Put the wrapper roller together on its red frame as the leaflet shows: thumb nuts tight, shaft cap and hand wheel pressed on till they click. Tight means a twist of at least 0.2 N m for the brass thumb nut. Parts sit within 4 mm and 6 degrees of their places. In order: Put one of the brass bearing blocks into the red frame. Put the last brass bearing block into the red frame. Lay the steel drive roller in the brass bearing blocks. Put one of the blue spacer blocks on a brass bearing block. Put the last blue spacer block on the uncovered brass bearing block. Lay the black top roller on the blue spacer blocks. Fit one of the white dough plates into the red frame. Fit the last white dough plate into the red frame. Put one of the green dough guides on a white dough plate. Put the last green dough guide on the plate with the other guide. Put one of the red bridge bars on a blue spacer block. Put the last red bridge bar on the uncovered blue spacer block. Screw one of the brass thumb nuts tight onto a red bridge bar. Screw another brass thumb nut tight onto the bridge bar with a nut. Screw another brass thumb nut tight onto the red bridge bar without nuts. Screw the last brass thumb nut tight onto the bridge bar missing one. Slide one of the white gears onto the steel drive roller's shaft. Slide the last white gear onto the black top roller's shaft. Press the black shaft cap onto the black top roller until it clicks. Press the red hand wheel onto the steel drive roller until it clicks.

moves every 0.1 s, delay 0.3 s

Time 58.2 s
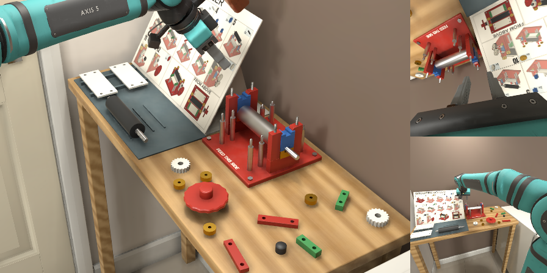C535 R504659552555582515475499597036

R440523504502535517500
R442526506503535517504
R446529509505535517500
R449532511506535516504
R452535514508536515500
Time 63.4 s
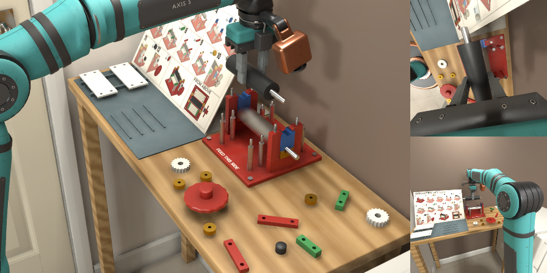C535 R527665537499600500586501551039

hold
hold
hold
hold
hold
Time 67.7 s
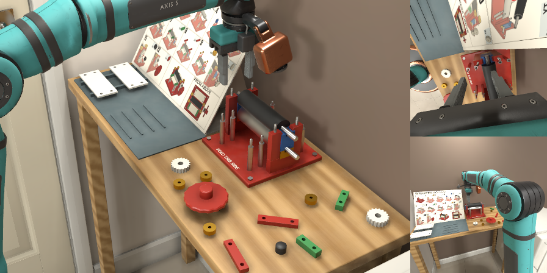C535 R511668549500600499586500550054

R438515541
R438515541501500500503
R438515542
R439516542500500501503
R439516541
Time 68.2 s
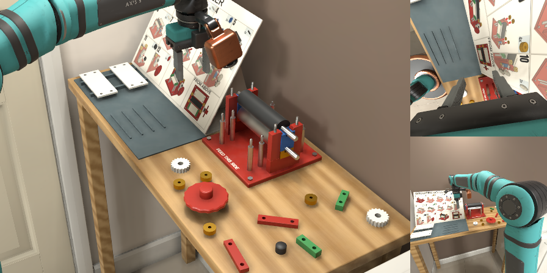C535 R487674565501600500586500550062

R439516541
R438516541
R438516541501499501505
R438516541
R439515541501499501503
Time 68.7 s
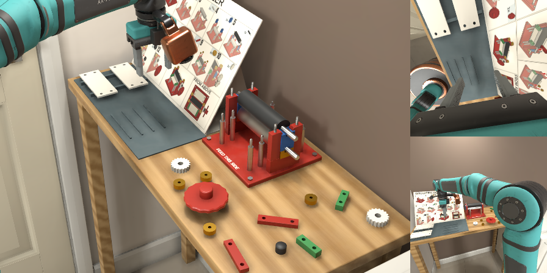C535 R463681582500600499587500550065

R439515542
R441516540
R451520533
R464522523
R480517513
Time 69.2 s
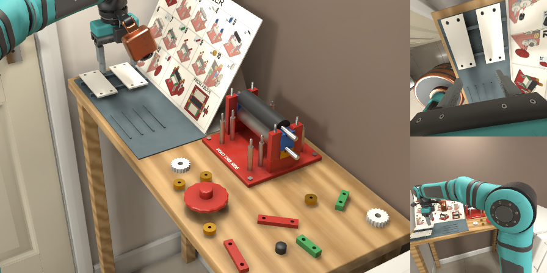C535 R439687598500600500586500551073

hold
hold
hold
hold
hold
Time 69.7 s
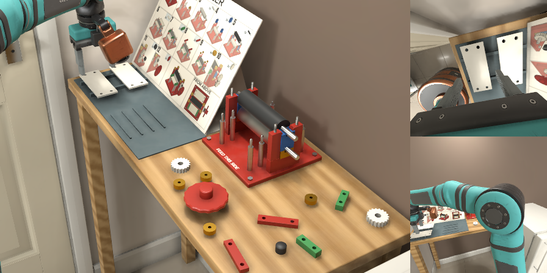C535 R427694606500600500586500551073

hold
R500498498
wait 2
R500511498
R499522498
R499529498500501500500
R499526498
R499516498
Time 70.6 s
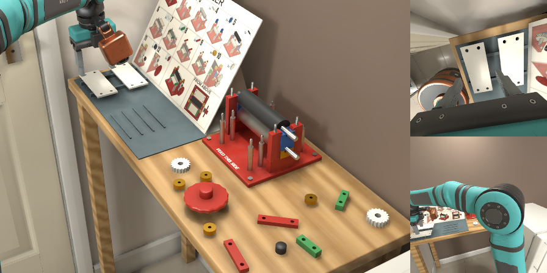C535 R427697606500600500586500551073

hold
hold
hold
R500499499500500500471
hold
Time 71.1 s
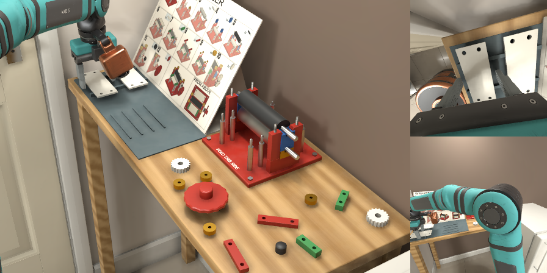C535 R427704606500600500586500550073

hold
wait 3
R499485496
R498472489
R495464471
R493465452
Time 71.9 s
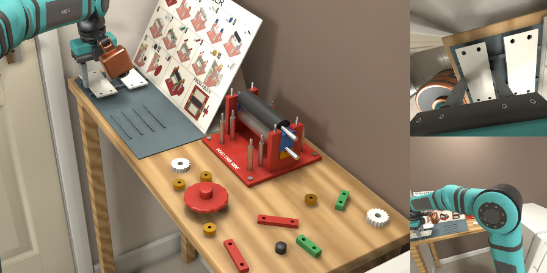C535 R427704606500600500586500550055

R498470439
R508472434
R526475440
R542477448
R554479456
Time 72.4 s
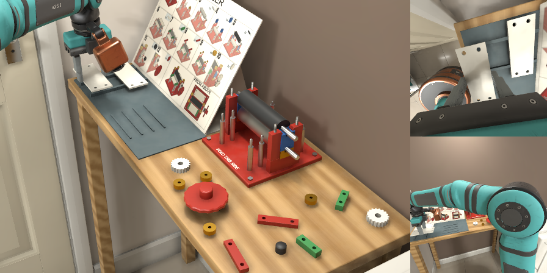C535 R426692592500600500586500550055

R561480460
R563480462
R564480463
R565480463
R565480464
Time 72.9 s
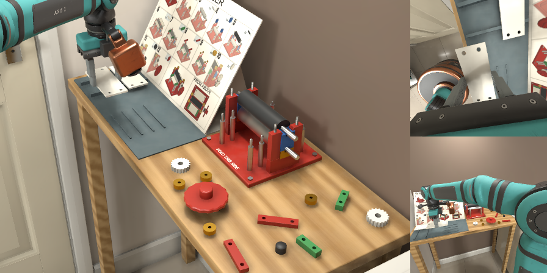C535 R443684573499600500586501550055

R566480463
R565480463
R565480463
R565481464
R565481464
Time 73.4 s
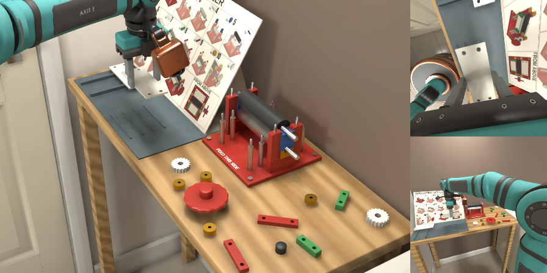C535 R468676559499600500586501550055

R566482465
R568482469
R570484475
R573487484
R575490492
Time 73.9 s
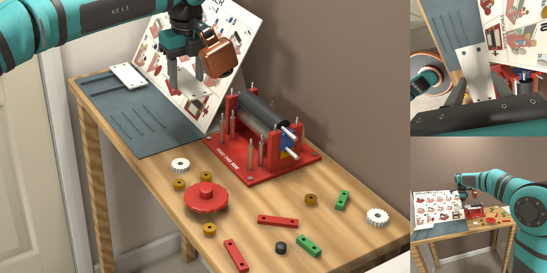C535 R494669545499600500586501550055

R576493499500500499500
R575496503
R571506504
R564518504
R547529503
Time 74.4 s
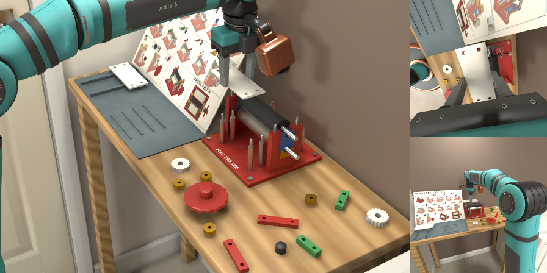C535 R522665541499600500586501550055

R529534501
R512526500
R503514500
hold
hold
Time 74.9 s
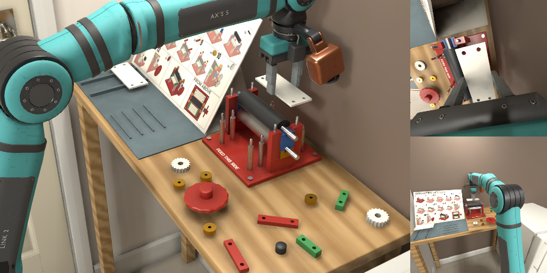C535 R543673542499600500586501550055

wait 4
R498499500
hold
hold
R499498500
hold
hold
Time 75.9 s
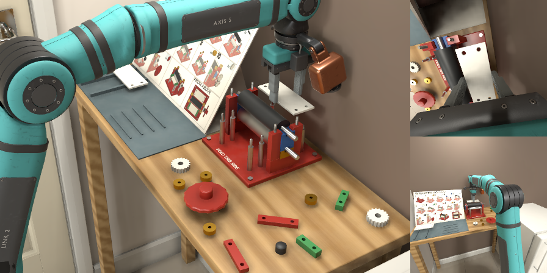C535 R544676543500600500586500550055

R499500500
R499502500
R499504500
R499505499
R499506499
R499506499
R499506500
R499506500
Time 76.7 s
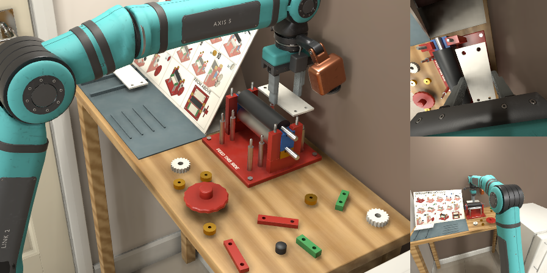C535 R544678543500600500586500550055

R499506500
R499506499
R499505499
R499505499
R499506500
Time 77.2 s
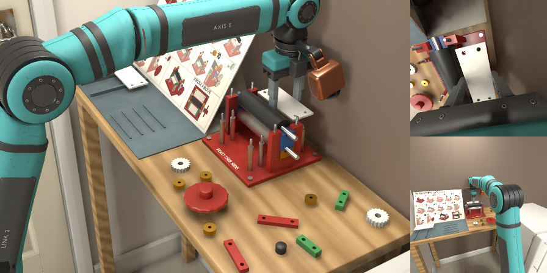C535 R544681543500600500586500550055

R499506500
R499506500
R499506500
R499506500
R499506500
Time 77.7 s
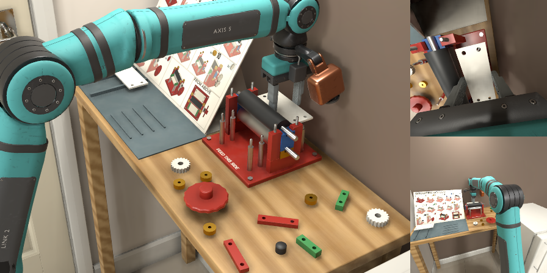C535 R544683543500600500586500550055

R499504499
R499502499
R500500499500500500510
R500500500500500500505
R498500499500500500500
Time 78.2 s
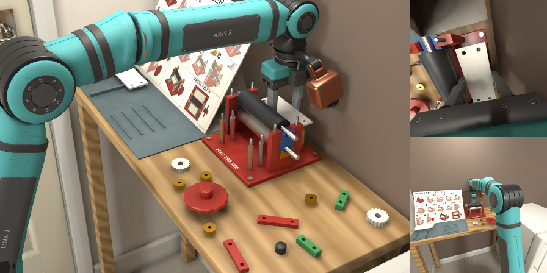C535 R544686543500600500586500550055

hold
hold
hold
hold
hold
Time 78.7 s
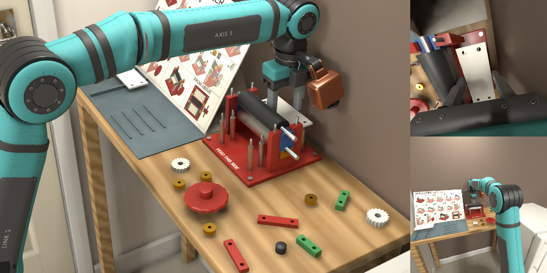C535 R544686543500600500586500550059

hold
R499499499
R499497499
R499496499
hold
R499497500
R499498500500500500466
hold
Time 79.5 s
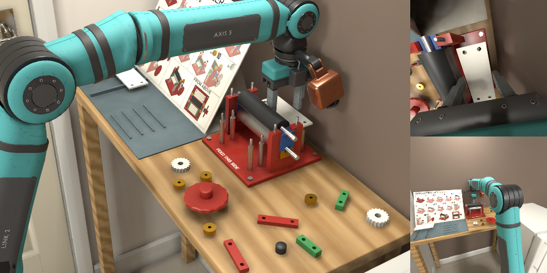C535 R544685543500600500586500550060

hold
hold
R499499500
R499501500
R499503500
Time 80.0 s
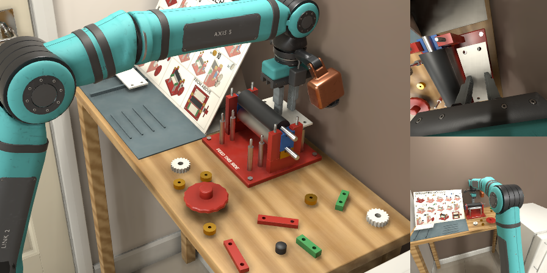C535 R544685543500600500586500550026

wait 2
R498502499
R497502498
R496502498500499500500
R496502497
R496502498
hold
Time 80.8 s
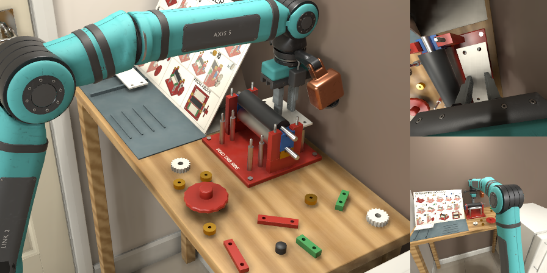C535 R544686543500600500586500550026

hold
hold
R499498500
hold
R500498500
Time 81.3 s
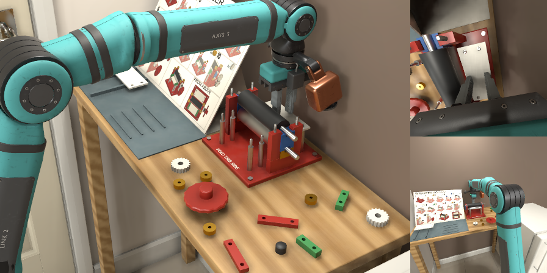C535 R543687542500600500586500551026

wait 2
R500499499
R499499499
hold
R498500499
R498502499
R499504500
R499505500
R499504500
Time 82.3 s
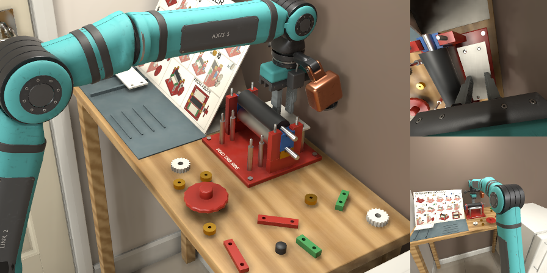C535 R543687542500600500586500551026

hold
hold
R499488500
R499474500
R499453500
R499438499
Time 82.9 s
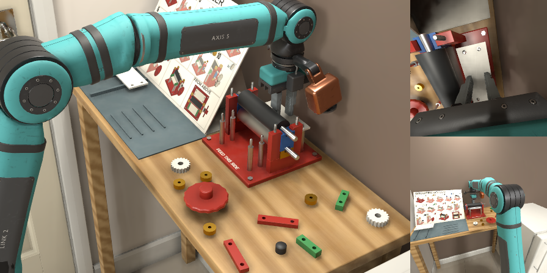C535 R543688542500600500586500551026

R499429499
R499426500
R496425502
R491428506500500500505
R477442516500500499500
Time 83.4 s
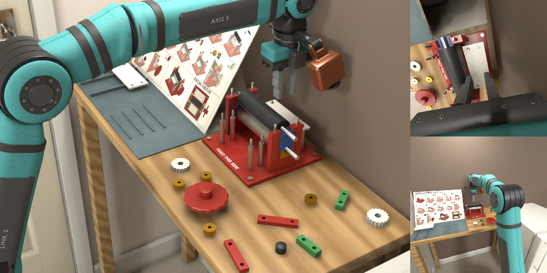C535 R543669542500600500586500551026

R463459528501500499505
R451481537501500498500
R445497542501500498504
R443509544501500498500
R442514545501500498505
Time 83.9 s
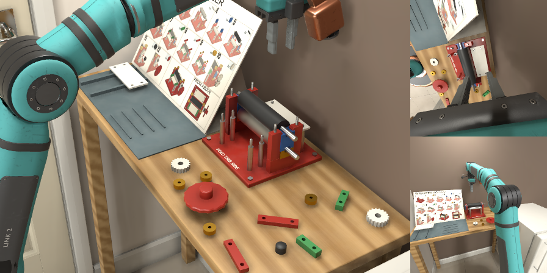C535 R536646548501600501586499551036

R442515544502500499500
R442516544502500499504
R442515544502500498500
R442516544502500498505
R442515544
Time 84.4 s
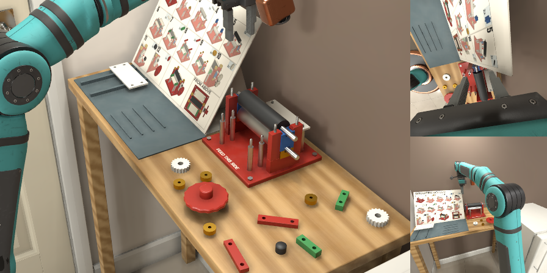C535 R514649565504600502586496551049

R443515544502500498504
R443516544
R443516544502500498505
R442516544
R442515544502500498504
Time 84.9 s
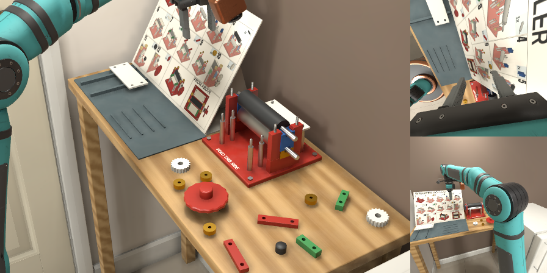C535 R491656583507600503586492551058

R443515544
R443516543502500499504
R444518543502500499500
R445522541502500499503
R452533537
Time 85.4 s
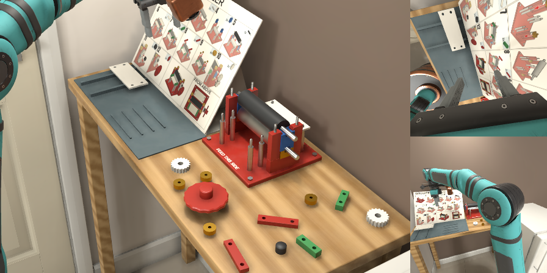C535 R468663600510599505586489550071

R460545530501500499500
R473558520
R484563510
R493557503
R498545500
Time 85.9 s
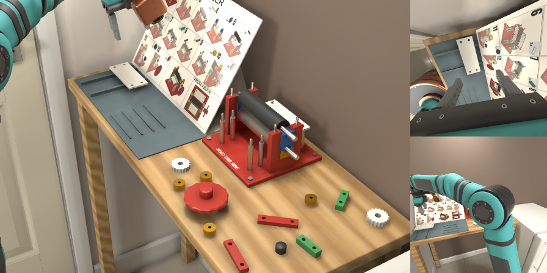C535 R449675616512599506586487550074

R499527499
hold
hold
hold
R500499499
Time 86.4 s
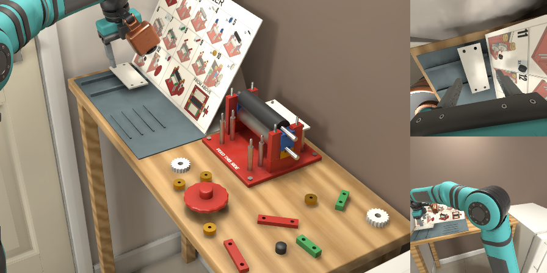C535 R446695618512599507586487550074

hold
hold
hold
R501498498
hold
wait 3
